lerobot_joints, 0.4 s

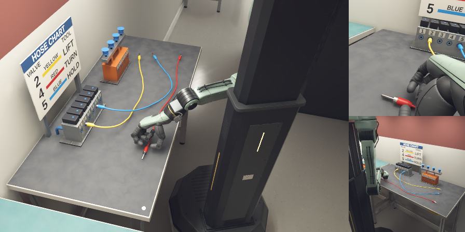R joints -110 -15 111 -14 -51 58, -74 429 17, -41 22 -89, 42 91 4, 15, tips 22 32 129, 23 80 131, 8 53 89, -13 49 80. Torso joints 744. Base. Camera -889 510 976, 71 -16 -69, -18 -98 5
{"j1.pos": -110.4, "j2.pos": -14.7, "j3.pos": 111.3, "j4.pos": -13.6, "j5.pos": -51.5, "j6.pos": 58.2, "grip.pos": 13, "thumb_x.pos": 21.7, "thumb_y.pos": 32.1, "thumb_z.pos": 128.9, "index_x.pos": 23.4, "index_y.pos": 80.1, "index_z.pos": 130.8, "middle_x.pos": 8.1, "middle_y.pos": 52.9, "middle_z.pos": 89.4, "ring_x.pos": -13.4, "ring_y.pos": 48.7, "ring_z.pos": 79.6, "t1.pos": 744.5, "forward.pos": 0.0, "left.pos": 0.0, "turn_left.pos": 0.0}

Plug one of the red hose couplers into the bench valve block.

{"j1.pos": -110.1, "j2.pos": -13.9, "j3.pos": 107.3, "j4.pos": -13.1, "j5.pos": -48.2, "j6.pos": 57.5, "grip.pos": 13, "thumb_x.pos": 21.1, "thumb_y.pos": 31.5, "thumb_z.pos": 128.6, "index_x.pos": 23.5, "index_y.pos": 80.0, "index_z.pos": 130.8, "middle_x.pos": 8.1, "middle_y.pos": 53.0, "middle_z.pos": 89.1, "ring_x.pos": -13.4, "ring_y.pos": 48.7, "ring_z.pos": 79.7, "t1.pos": 744.5, "forward.pos": 0.1, "left.pos": 0.0, "turn_left.pos": 0.0}
